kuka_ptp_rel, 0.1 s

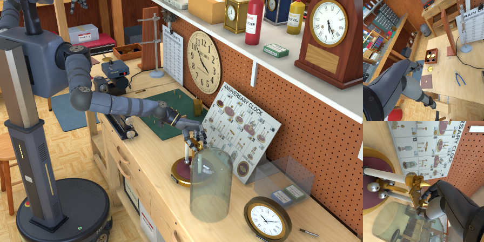R joints 93 140 -110 97 19 -37 15, 37 -847 173, -45 -67 -59, 83 -56 0, 16, tips 15 25 125, 15 69 126, 7 43 73, -10 40 66, -21 39 59. L joints 109 42 -71 101 78 -99 56, 540 175 456, 0 0 -100, -100 0 0, 96, tips 15 12 123, 21 -106 124, 4 -106 125, -13 -107 122, -28 -104 102. Torso joints 712. Base. Camera -1114 -1381 1111, 74 40 -54, 48 -88 0

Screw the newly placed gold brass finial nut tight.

R: PTP_REL {A1 0.05, A2 -0.10, A3 -0.09, A4 -0.06, A5 -0.14, A6 -0.08, A7 0.03}
